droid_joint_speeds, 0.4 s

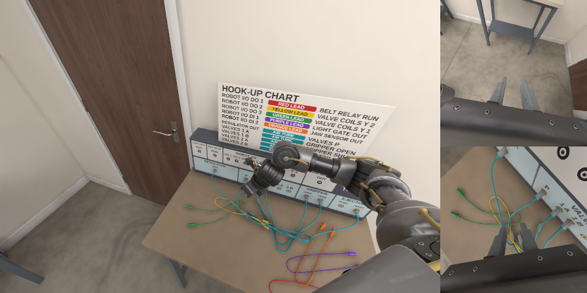R joints 47 50 -59 109 -71 -36 109, 516 -304 989, 37 13 -92, 35 -94 1, 30. L joints -55 15 71 129 -55 -36 82, 119 643 1042, 47 50 -73, 73 -68 0, 30. Torso joints 922. Base. Head -21 40. Camera 129 -31 1627, 71 -28 -64, -36 -93 0

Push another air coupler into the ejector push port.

[-0.17, 0.24, -0.07, 0.12, 0.25, 0.16, -0.50, 0.73, -0.01, 0.01, 0.00, 0.01, -0.01, -0.01, 0.02, 0.73, -0.003, 0.000, 0.000, 0.000, 0.00, 0.00]
